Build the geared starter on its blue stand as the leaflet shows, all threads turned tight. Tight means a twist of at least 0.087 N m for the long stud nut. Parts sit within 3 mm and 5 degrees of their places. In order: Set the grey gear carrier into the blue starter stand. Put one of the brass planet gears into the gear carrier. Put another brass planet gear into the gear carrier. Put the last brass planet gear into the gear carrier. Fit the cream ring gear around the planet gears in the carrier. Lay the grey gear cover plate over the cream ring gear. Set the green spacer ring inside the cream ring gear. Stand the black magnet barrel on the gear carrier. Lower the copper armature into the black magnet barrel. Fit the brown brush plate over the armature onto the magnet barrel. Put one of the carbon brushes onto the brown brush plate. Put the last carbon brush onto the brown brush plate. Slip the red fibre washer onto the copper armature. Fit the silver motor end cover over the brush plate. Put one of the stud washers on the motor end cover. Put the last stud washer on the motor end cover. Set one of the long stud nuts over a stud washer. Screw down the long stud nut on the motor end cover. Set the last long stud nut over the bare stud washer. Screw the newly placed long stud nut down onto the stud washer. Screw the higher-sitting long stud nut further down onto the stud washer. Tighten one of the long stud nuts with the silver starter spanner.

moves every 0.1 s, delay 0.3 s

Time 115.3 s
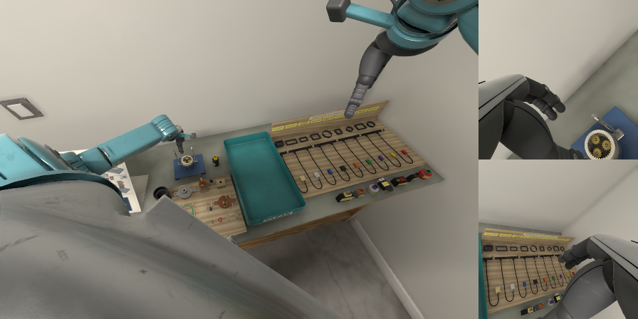C552 R557552330500600500555500584096t515488623i521606624m504606625e594535266 L437653388498600499523499403055t515489625i524418625m506419625e405585305

L500500500500508500500t500496500i500505500
L500500500500508499500t500499500i500501500m501500500
L500500500500508499500t500494499i500503499m500502499
L500500500500508500500t500499500i500501500m500501500
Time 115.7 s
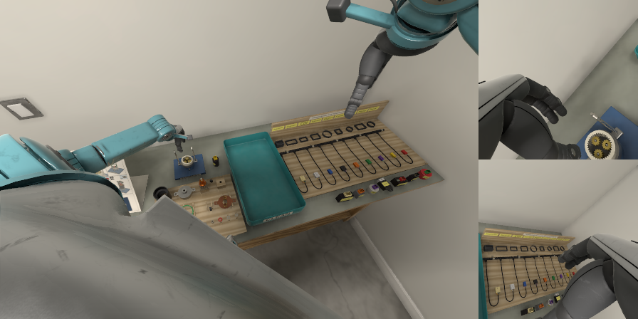C552 R557552330500600500555500584096t515488623i521606624m504606625e594535266 L437653389498600499511499401039t515481624i524426625m506426625e403583305

L500500499500508500500t500496500i500503500m500503500
L499500500500508500500t501493499i499504500m500504500
L500500500500508500500t500501500i500499500m500499500
L500500500500507500500t500502500
